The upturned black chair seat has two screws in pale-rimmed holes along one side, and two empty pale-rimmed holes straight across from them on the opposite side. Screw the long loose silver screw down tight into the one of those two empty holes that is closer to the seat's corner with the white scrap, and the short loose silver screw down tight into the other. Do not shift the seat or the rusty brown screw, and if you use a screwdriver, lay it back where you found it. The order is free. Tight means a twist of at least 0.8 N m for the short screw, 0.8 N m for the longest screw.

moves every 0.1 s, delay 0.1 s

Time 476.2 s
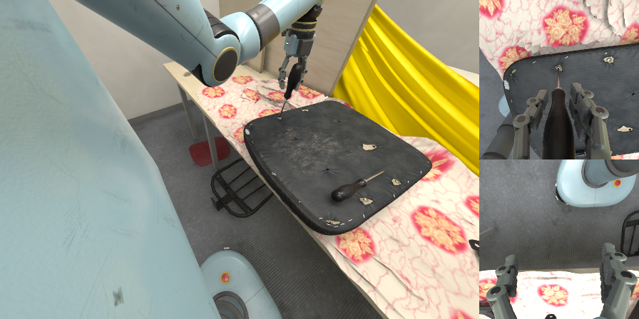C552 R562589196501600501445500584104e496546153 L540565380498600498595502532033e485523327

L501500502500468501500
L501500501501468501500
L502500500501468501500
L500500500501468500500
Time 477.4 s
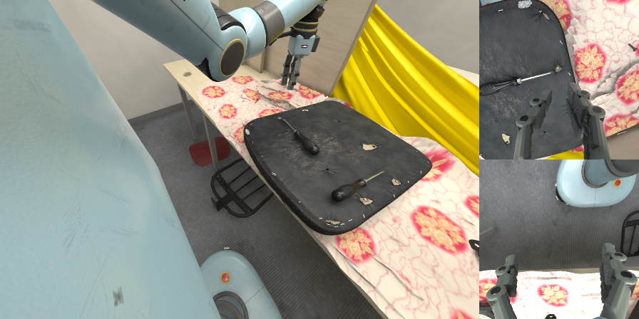C552 R562589196501600501445500584104e496546153 L541566382497600498486501599023e487521327

hold
L500499501
L499500499500501500533
L502503493500507500500
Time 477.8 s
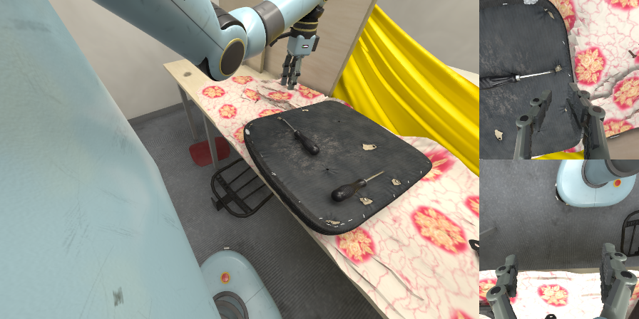C552 R562589196501600501445500584104e496546153 L541566382496600498485502599023e487521327

L505507483500515499500
L509512472500525499500
L512515465500532499500
L513517461500536499500
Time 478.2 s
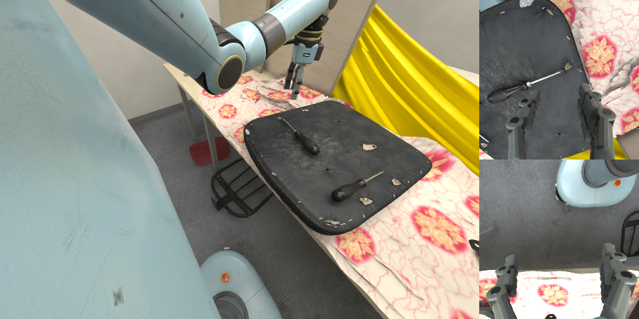C552 R562589196501600501445500584104e496546153 L545571371497600499518502598056e487528320

L513518460500537499500
L513518460500537499500
L513517461500536499500
L513517461500536499500
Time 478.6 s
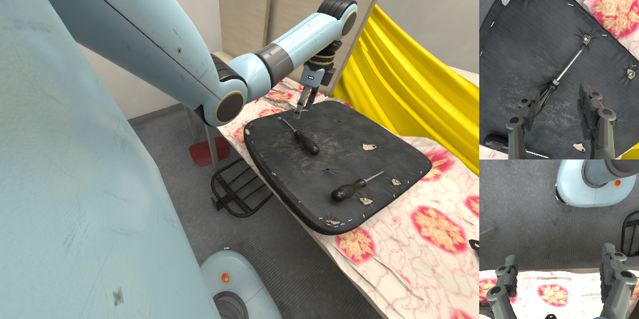C552 R562589196501600501445500584104e496546153 L550578354499600500567501575056e488536308

L513518461500537499500
L511515467500531499500
L508510476499522499500
L505505487499513499500
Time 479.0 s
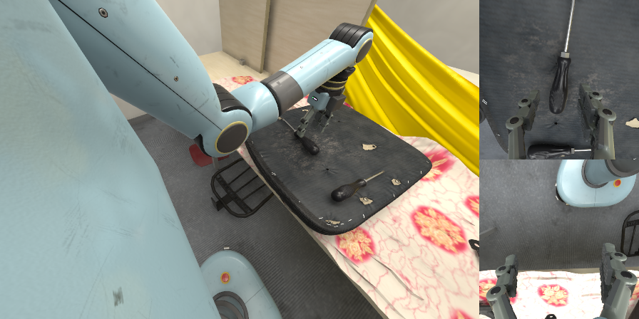C552 R562589196501600501445500584104e496546153 L555585341500600500592500538056e489540297

hold
L500500499
hold
hold
L500507500
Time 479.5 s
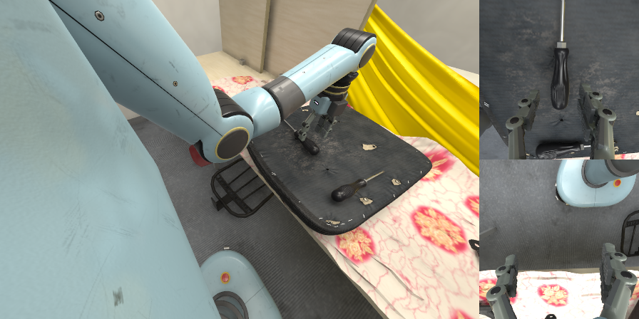C552 R562589196501600501445500584104e496546153 L555585339501600500594500534056e490540296

L501517501501499501492
L501521500
L501520500500499500490
L500516500
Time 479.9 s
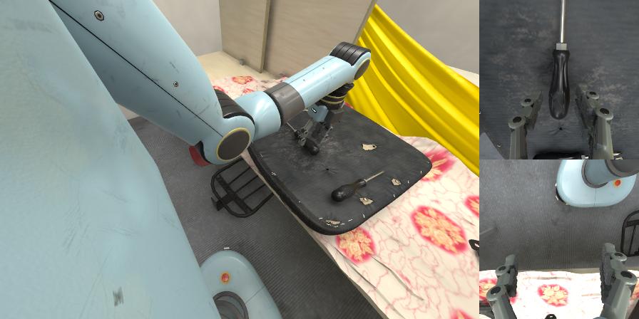C552 R562589196501600501445500584104e496546153 L556593339500600500594500535045e490540295

L499512501
L499506500
hold
L500500500
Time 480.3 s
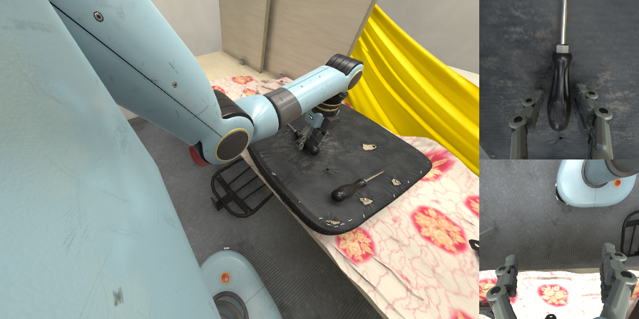C552 R562589196501600501445500584104e496546153 L555596339500600500594500535045e489541295

L500500500500500500460
L500500500500500500460
L500499500500500500460
hold
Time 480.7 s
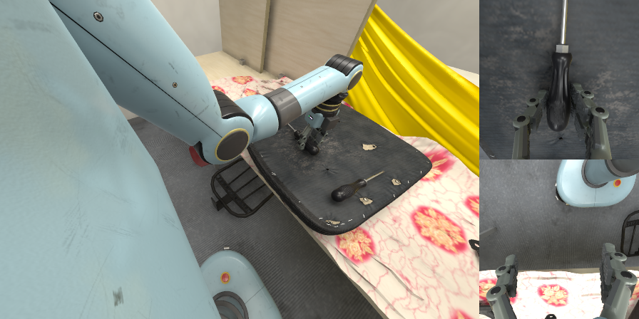C552 R562589196501600501445500584104e496546153 L555597339500600500594500535032e490540295

hold
hold
hold
hold
L500494500
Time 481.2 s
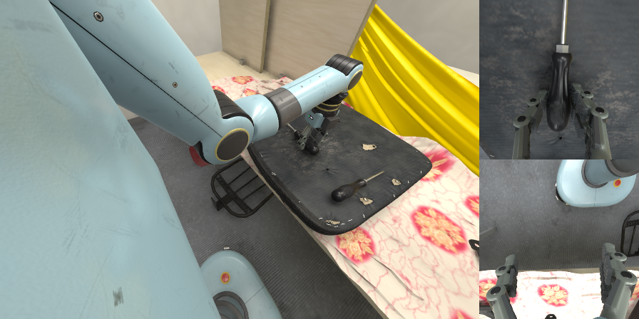C552 R562589196501600501445500584104e496546153 L556597339500600500594500535032e490540295

L500488500501501500500
L500488504501507500500
L500492507500514500500
L500495510500517500500
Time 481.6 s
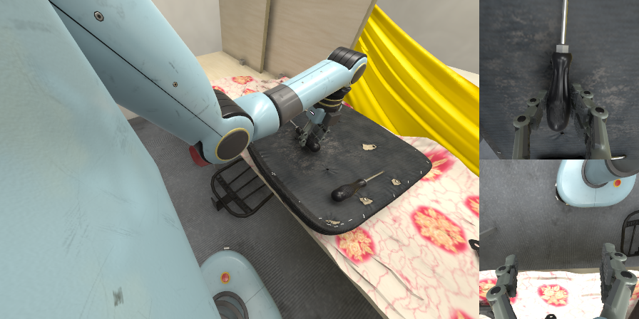C552 R562589196501600501445500584104e496546153 L556592341500600501597500525032e490540296

L500498509500518500500
L501499509500518500500
L501499509500518500500
L500499509500518500500
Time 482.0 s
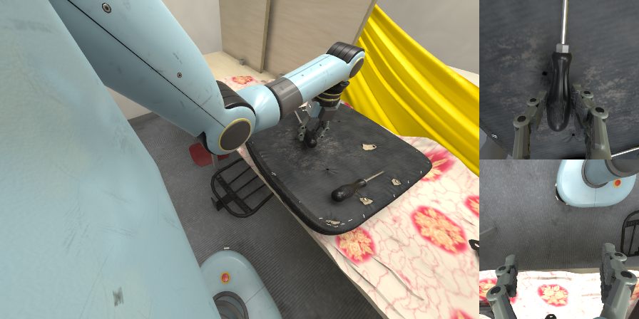C552 R562589196501600501445500584104e496546153 L556592345500600500600500499032e491538300

L500499509501517500500
L501499510501517500500
L501500509500518500500
L500500509500518500500
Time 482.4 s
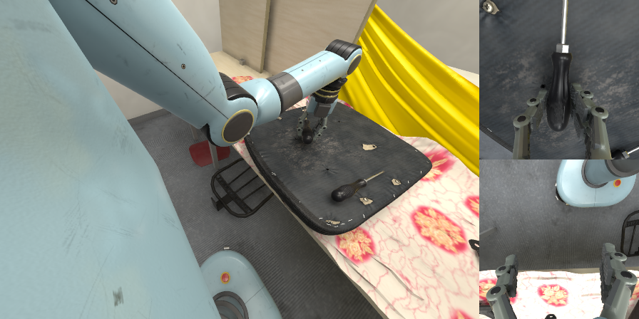C552 R562589196501600501445500584104e496546153 L556592349500600500597500476032e491537302

L500500509500517500500
L500501510500517499500
L501504509500517500500
L501506509501518500500
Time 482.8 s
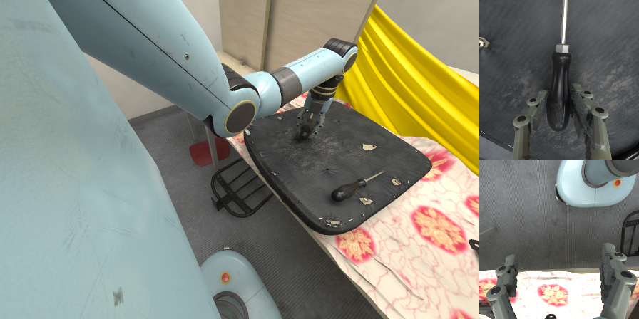C552 R562589196501600501445500584104e496546153 L556593353500600500586500449032e493535306

L501506509501517500500
L500503505500510500500
hold
L499499500
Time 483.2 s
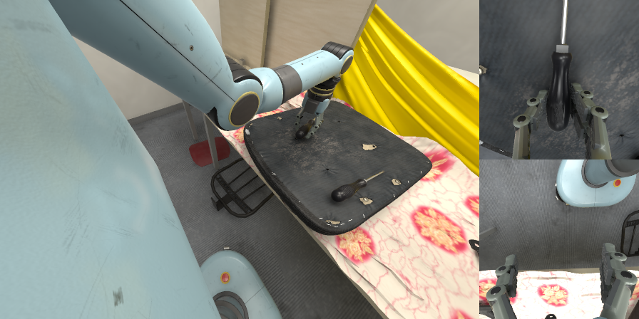C552 R562589196501600501445500584104e496546152 L557595355500600500577500436032e494533307

hold
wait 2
L500500500
L500502500
L500503500
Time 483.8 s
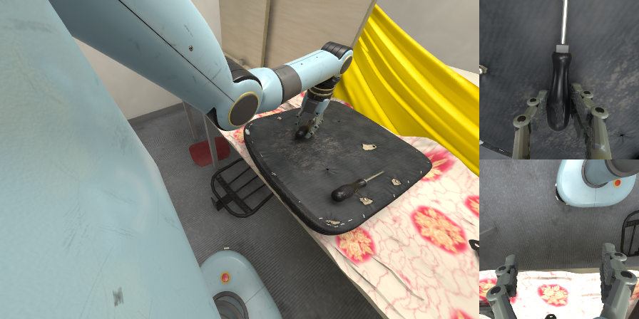C552 R562589196501600501445500584104e496546153 L556595355500600500577500436032e493533307

L500504500
L500504499
L500503499
L500499500
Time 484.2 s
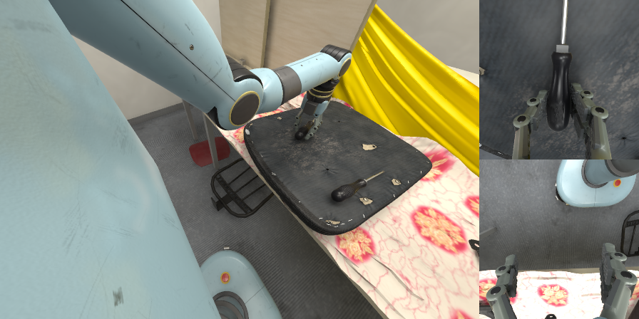C552 R562589196501600501445500584104e496546153 L557597356500600500577500436032e494533307

hold
hold
hold
hold
hold
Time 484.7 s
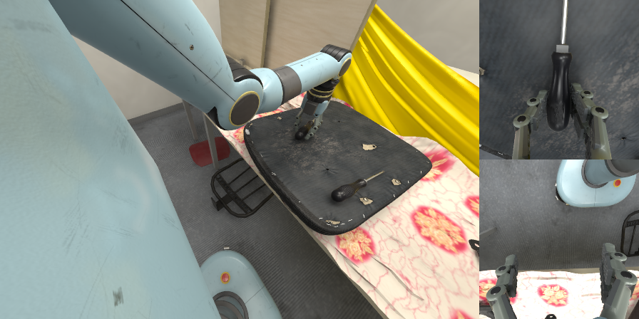C552 R562589196501600501445500584104e496546153 L556596356500600500577500436032e494533307

L500500499500500500515
hold
hold
L500499500
hold
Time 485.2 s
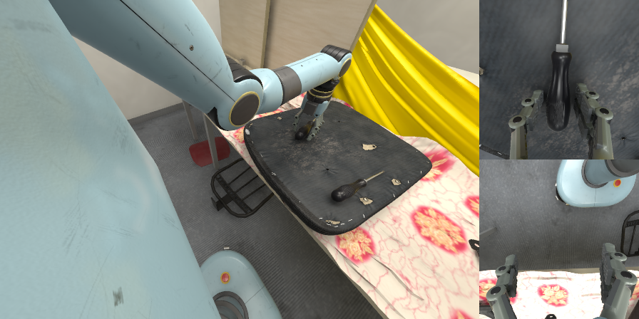C552 R562589196501600501445500584104e496546153 L557596355500600500577500436047e494533307

hold
L500498500502500497500
L500494500506499494500
L498493500510498490500
L499493500513497486500
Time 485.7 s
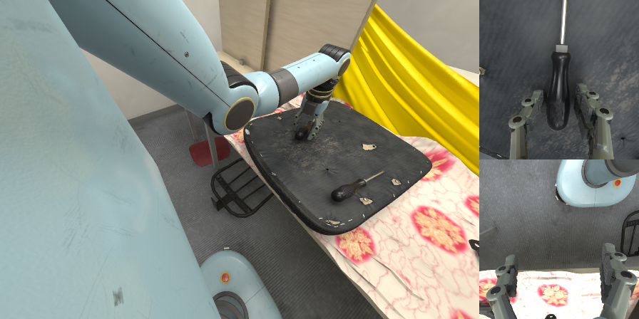C552 R562589196501600501445500584104e496546152 L557595355506600506578499437047e488538303

L499494500515496483500
L499495500517495481500
L499497499518495480500
L499498499518495480500
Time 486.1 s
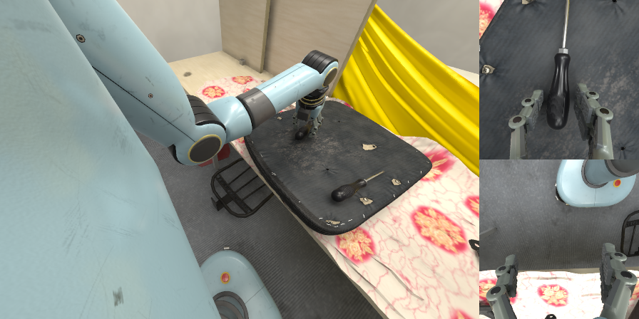C552 R562589196501600501445499584104e496546153 L556593356529591529580493441047e472547292

L499499499518495481500
L500500500517496482500
L500500500516496483500
L500501499515496484500
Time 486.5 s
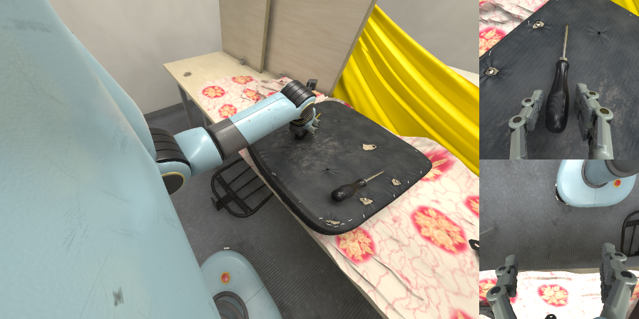C552 R562589196501600501445500584104e496546153 L556592356549570552581485443047e461551281

L500501499514497486500
L499501499512498488500
L500502499510498489500
L500502499509498490500
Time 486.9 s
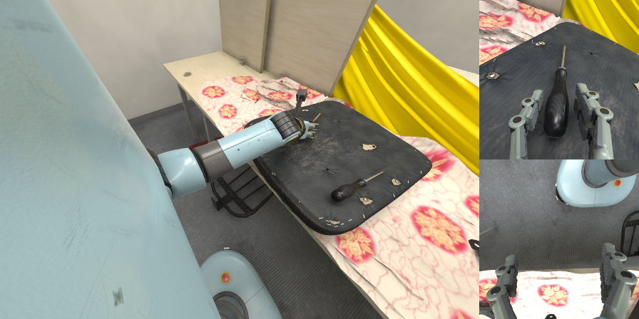C552 R562589196501600501445500584104e496546153 L556593356558549565580480444047e457552274

L500502499508498492500
L500502499506499494500
L501501499503499496500
hold
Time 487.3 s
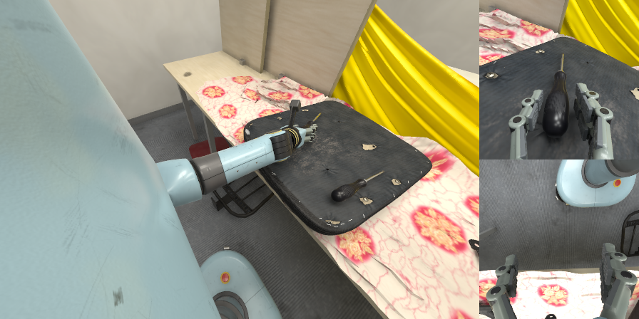C552 R562589196501600501445500584104e496546153 L556594355561535571579477443047e457552272

hold
hold
L499501501
L499502501
L500503501
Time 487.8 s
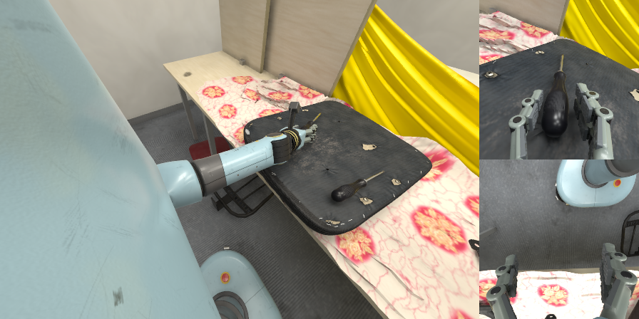C552 R562589196501600501445500584104e496546153 L556594355561534571579476444047e458552272

L500503500
L500503500
L500503500
L500502500
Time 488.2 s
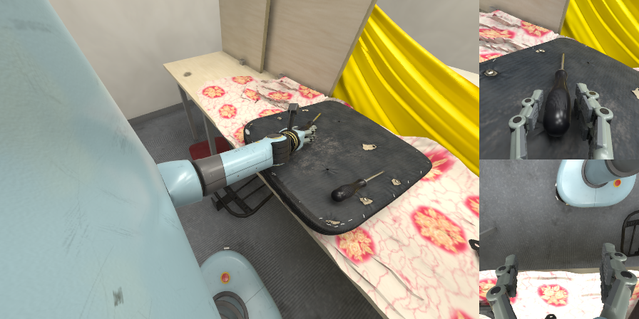C552 R562589196501600501445500584104e496546153 L556595356561534571579476444047e458552273

hold
L500500500
hold
hold
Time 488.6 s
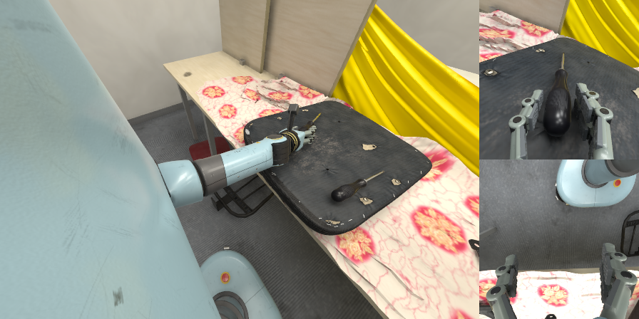C552 R562589196501600501445500584104e496546153 L556595356561534571579476444047e458552273

hold
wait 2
L499500500500500500460
L499499500500500500460
L500499500500500500460
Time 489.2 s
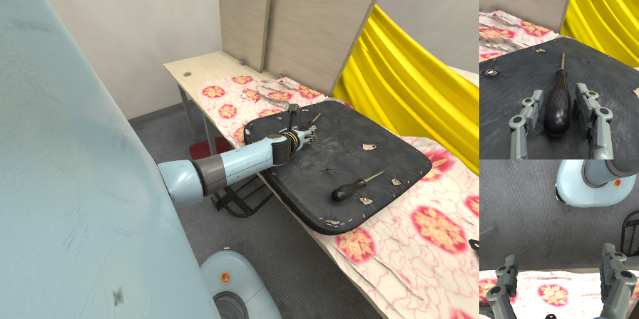C552 R562589196501600501445500584104e496546153 L556595356561534571579476444038e458552273

L500499500500500499462
hold
hold
hold
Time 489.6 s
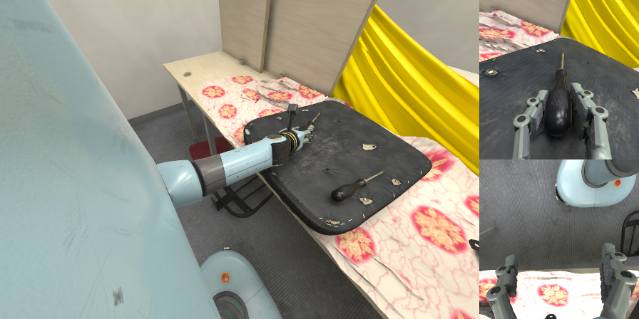C552 R562589196501600501445500584104e496546153 L556595356561534571579475444032e458552273

hold
L500491500
L500480500500499500500
L500468501498497499500
L500462501495493496500
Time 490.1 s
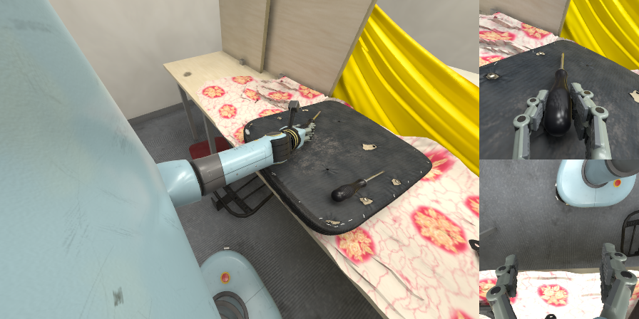C552 R562589196501600501445500584104e496546153 L556590356561534572580475445032e457552271

L498466502489484490500
L497473503483476485500
L496477505480472483500
L496478506479471483500
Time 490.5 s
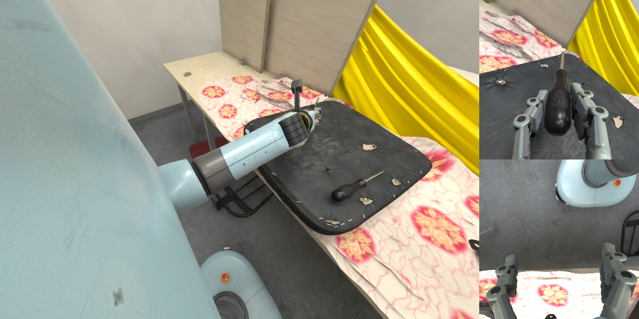C552 R562589196501600501445500584104e496546153 L555578356550539577584458467032e461552268

L494480508478471483500
L493480508478470482500
L493481509479470483500
L492481510479470483500
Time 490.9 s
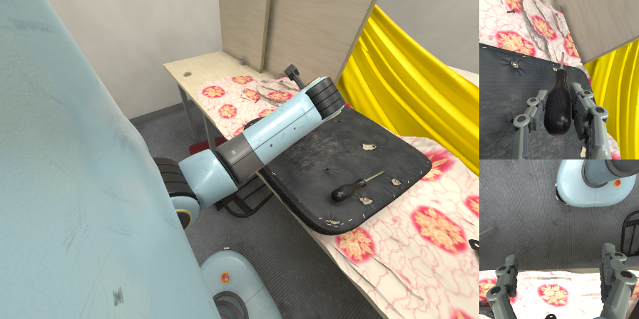C552 R562589196501600501445500584104e496546153 L553568359526557578570434526032e474549272

L491482512478471483500
L491483513478471482500
L490484514479470483500
L489485515479470483500
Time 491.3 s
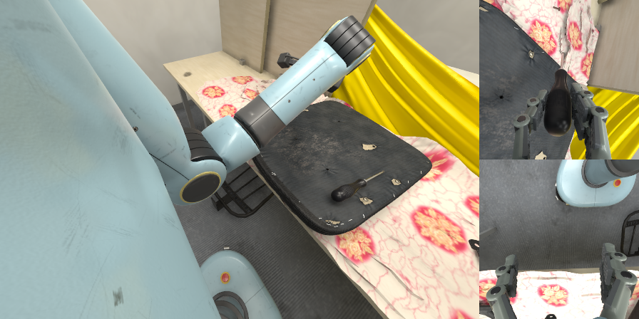C552 R562589196501600501445500584104e496546152 L549561364512576564533436570032e481546288

L489486516478471483500
L488488517478471483500
L488489518478470483500
L488490519478470483500
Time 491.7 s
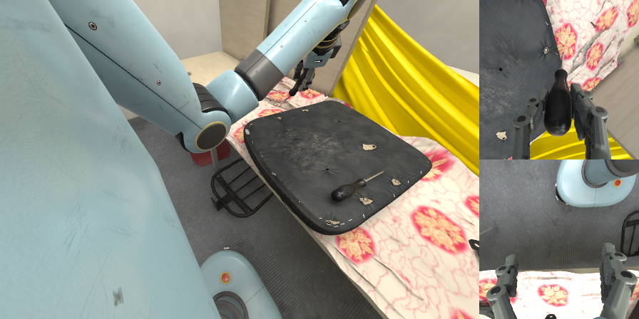C552 R562589196501600501445499584104e496546152 L545556370510590542485460590032e478538310

L488491520479471483500
L487492520480472483500
L489494517484477486500
L492496513488484490500
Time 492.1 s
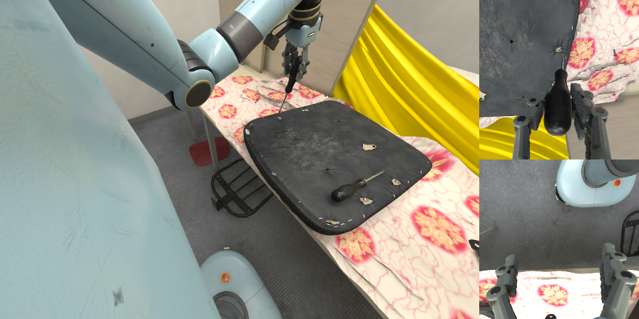C552 R562589196501600501445499584104e496546152 L541553376519596521448492585032e471532323

L496498507494491495500
L498499503
hold
hold
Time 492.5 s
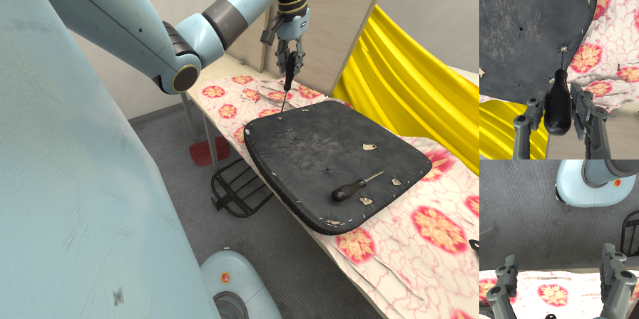C552 R562589196501600501445500584104e496546153 L539552380525596514435506576032e466528328

hold
hold
L499502499
L498504499
L497506499
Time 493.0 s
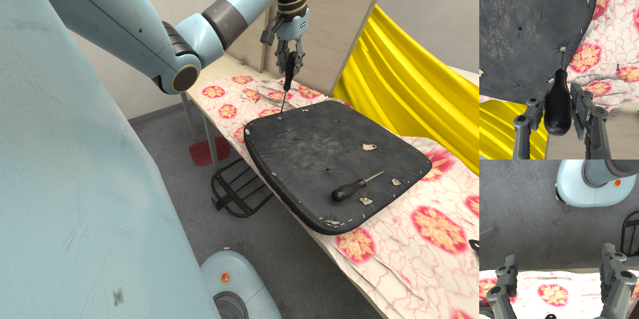C552 R562589196501600501445500584104e496546153 L539553380524596514435505576032e465529328

L496505499
hold
L499500499
hold
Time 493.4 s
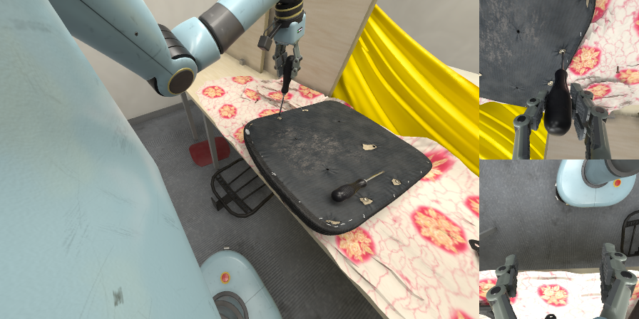C552 R562589196501600501445500584104e496546153 L538555379524596514435505576032e464529328

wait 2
L501500500
L501502501
L501503501
L501502501
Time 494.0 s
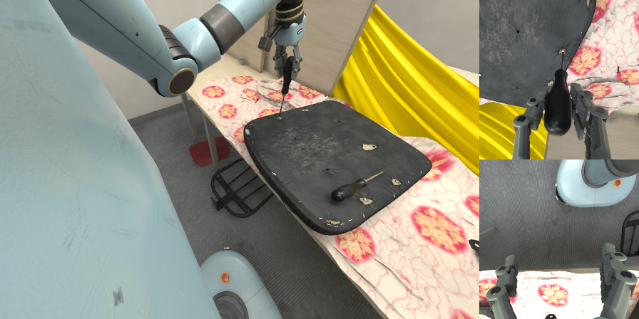C552 R562589196501600501445500584104e496546153 L538556380524596514435505576032e464529327

L501502501
L501502501
L501502500
L500499500
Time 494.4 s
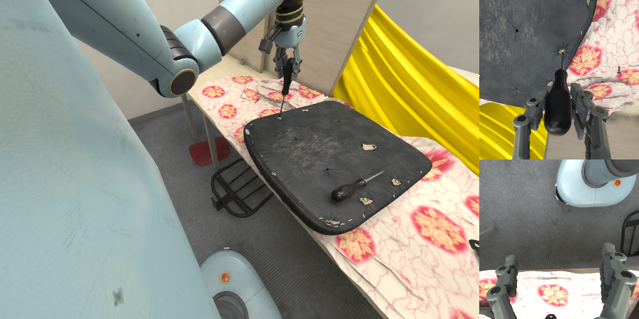C552 R562589196501600501445500584104e496546153 L538557380524596514435505576032e465529327

hold
hold
hold
hold
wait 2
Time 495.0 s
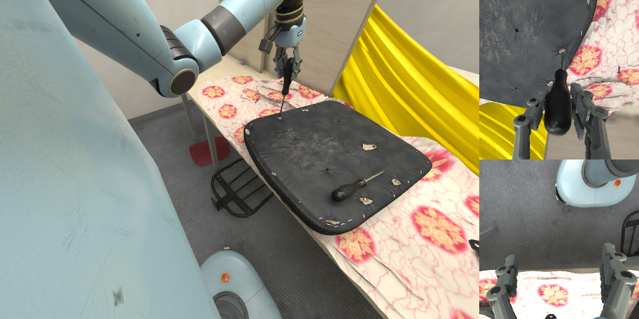C552 R562589196501600501445500584104e496546153 L538557380524596514435505576032e465529327

L500500499
L500501498
hold
L500501499
hold
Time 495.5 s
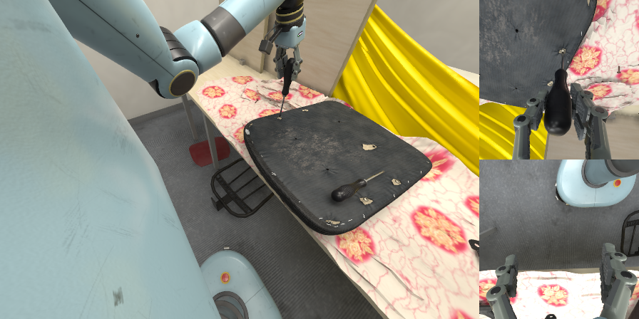C552 R562589196501600501445500584104e496546153 L538557380524596515435505576032e465530327

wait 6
L500502500499500500507
hold
hold
hold
L500501499
L499501499498500502500
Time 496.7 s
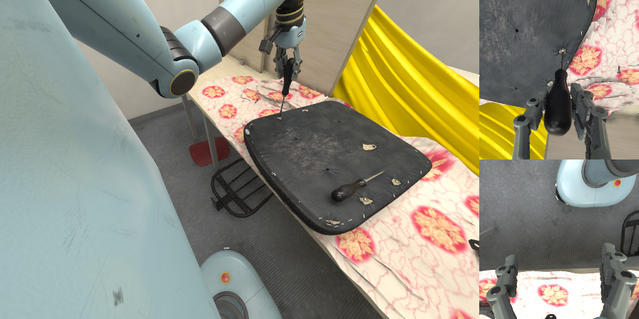C552 R562589196501600501445500584104e496546153 L538557380524596514435505576032e465530327

L499502499496500504500
L500502500496500506500
L500502499496500506500
L500502499496500506500
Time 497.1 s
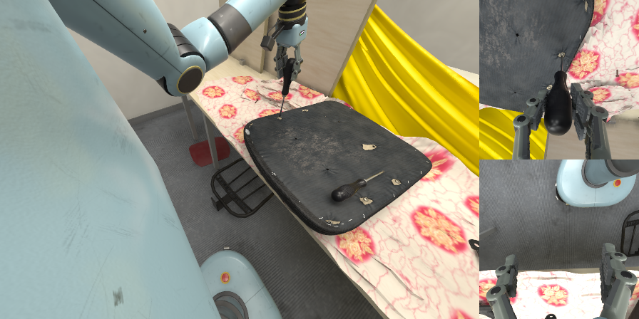C552 R562589196501600501445500584104e496546153 L538557380519598511435504576032e468529328

L499502499496500506500
L500502499496500506500
L500502499496500506500
L499502500496500506500
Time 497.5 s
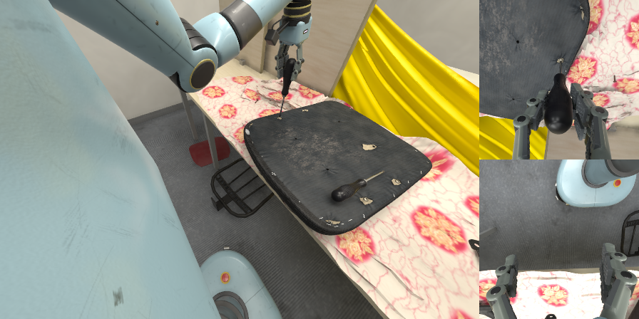C552 R562589196501600501445500584104e496546153 L538557380509599505435502576032e476526328

L499502500496500505500
L499502499496500506500
L500502499497500505500
L500502500498500503500
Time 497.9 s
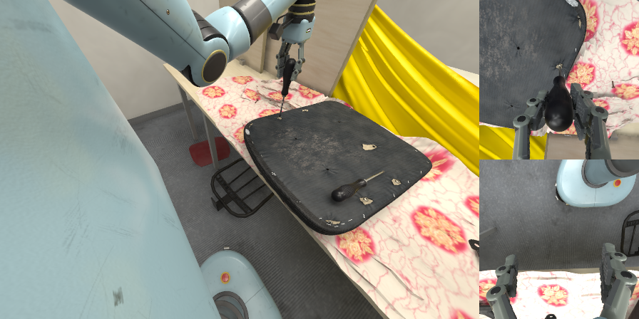C552 R562589196501600501445500584104e496546153 L538557379502600500435501576032e481524328

hold
hold
L499502499500500501490
hold
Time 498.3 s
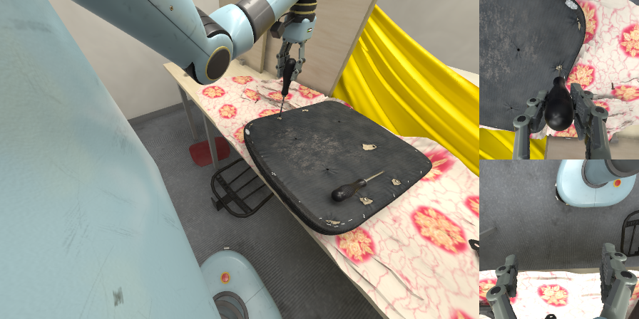C552 R562589196501600501445500584104e496546153 L538557379501600500435501576032e481523329

L500502500
hold
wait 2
L500502500500501500500
L499502500500505500500
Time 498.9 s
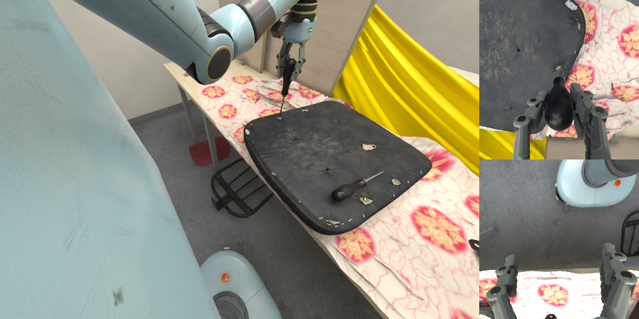C552 R562589196501600501445500584104e496546153 L538557379500600500435501576031e482523329

L499502500500509500500
L499502500500511500500
L499502500500512500500
L499502500500512500500
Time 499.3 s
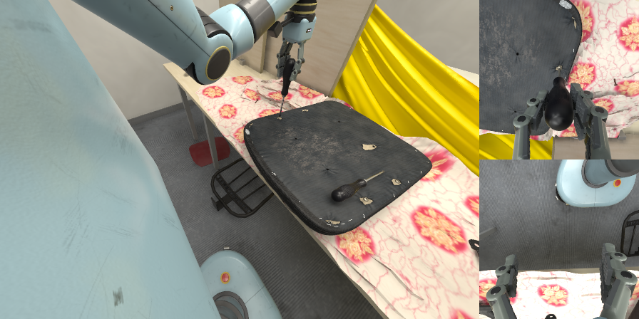C552 R562589196501600501445500584104e496546153 L538557379501600500443501582031e481523329

L499502500500512500500
L500502500500512500500
L500502500500512500500
L500502500500512500500
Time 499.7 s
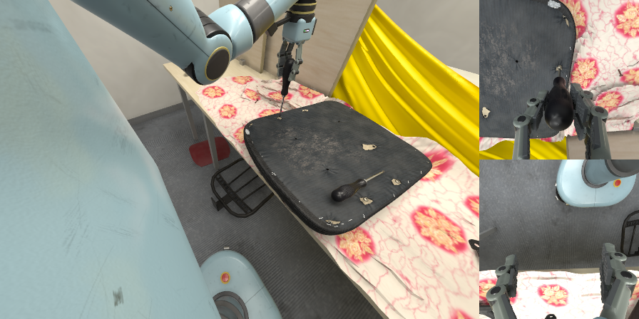C552 R562589196501600501445500584104e496546153 L538557380501600500460500592031e481523329

L499501500500513500500
L499501500500512500500
L499502501500512500500
L499502501500512500500
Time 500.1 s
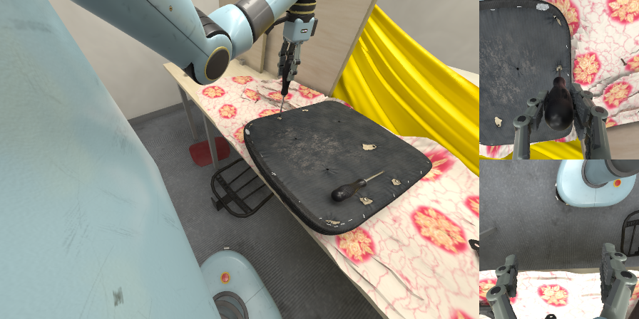C552 R562589196501600501445500584104e496546153 L537557380501600500475500597031e481523329

L500502501500512500500
L500502501500512500500
L500502500500512500500
L500502500500512500500
